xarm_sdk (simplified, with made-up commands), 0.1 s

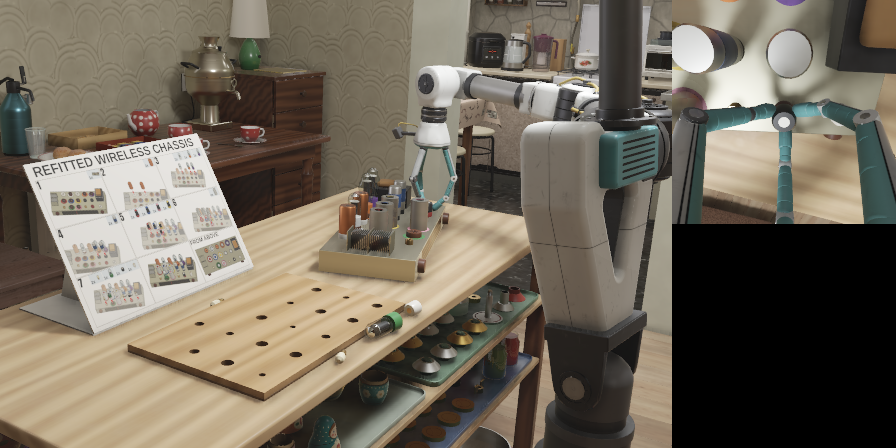R 662 -508 74, 1 0 -100, 0 -100 0, 20, tips 0 -16 198, 14 9 198, -14 10 198. Base. Camera -397 998 548, 64 -72 -28, -74 -67 3
arm.set_servo_cartesian([662.0, -507.6, 74.4, -179.8, -0.7, 0.2])
arm.set_gripper_position(98)
arm.move_thumb(0.0, -16.1, 197.6)
arm.move_index(13.8, 8.7, 197.9)
arm.move_middle(-13.9, 9.9, 198.5)
base.move(0.0, 0.0, 0.0)

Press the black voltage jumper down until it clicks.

arm.set_servo_cartesian([662.0, -507.5, 62.1, -179.8, -0.3, 0.2])
arm.set_gripper_position(149)
arm.move_thumb(0.0, 12.9, 185.6)
arm.move_index(-23.2, -13.3, 177.9)
arm.move_middle(24.1, -14.1, 177.5)
base.move(-0.1, -0.2, 0.0)
